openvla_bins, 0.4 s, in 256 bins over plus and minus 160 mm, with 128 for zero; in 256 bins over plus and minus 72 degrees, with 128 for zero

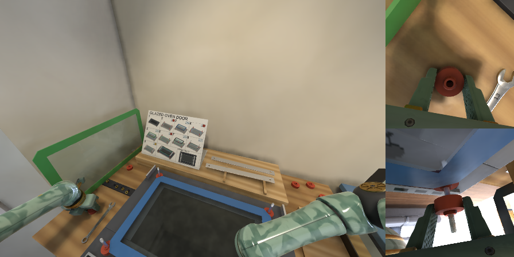R 211 482 271, 29 93 -23, 92 -20 34, 37. L -488 389 625, -3 72 70, 100 -5 9, 37. Base. Head 0 30. Camera 657, 0 -87 -50

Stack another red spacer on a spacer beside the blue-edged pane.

128 139 134 128 128 128 120 128 128 128 128 128 128 75 128 128 128 128 128
